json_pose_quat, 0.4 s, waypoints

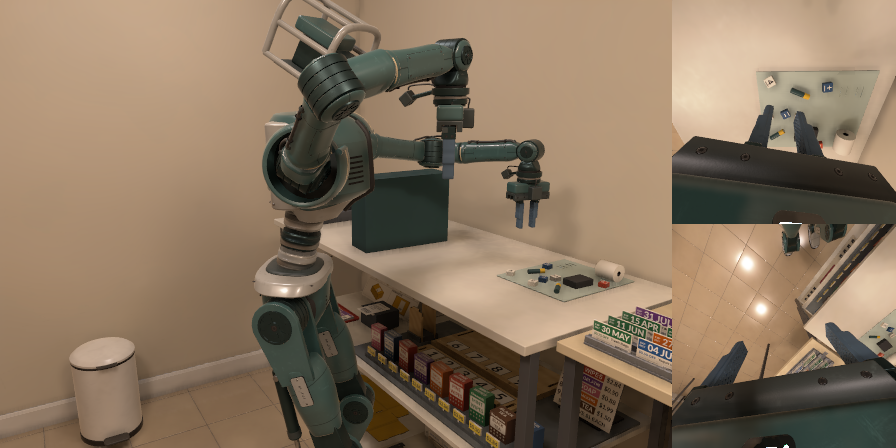R 343 -237 397, 0 0 -100, 0 100 0, 110. L 565 296 159, 0 -1 -100, 90 44 -1, 30. Base. Camera 343 -1345 562, -19 95 -24, 98 19 -2
{"right": {"position": [0.343, -0.237, 0.397], "rotation": [0.000, 0.000, 1.000, 0.000], "gripper": 0.110}, "left": {"position": [0.565, 0.296, 0.159], "rotation": [0.000, -0.527, -0.850, 0.003], "gripper": 0.030}, "base": [0.000, 0.000, 0.000]}

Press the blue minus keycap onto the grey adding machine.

{"left": {"position": [0.611, 0.246, 0.086], "rotation": [-0.004, -0.780, -0.626, 0.000]}}
